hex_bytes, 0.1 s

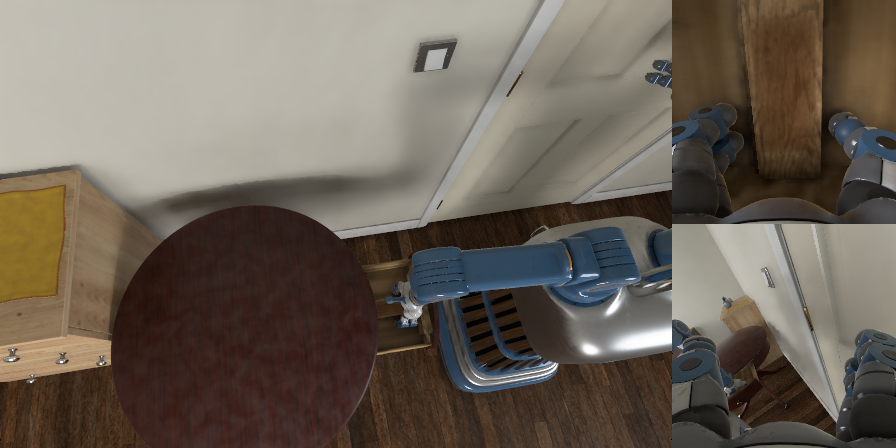R 762 705 617, -97 7 24, 25 43 87, 115, tips 0 -72 116, 15 70 117, -15 70 117. L 209 1240 201, -28 96 -8, -16 4 99, 78, tips 0 51 116, 15 -50 118, -14 -50 117. Camera 1890, 0 93 36, 100 0 0

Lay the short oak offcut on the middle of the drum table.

800800800800800800000800800800800800800800800800800800800800800800507800800800800800800800800800
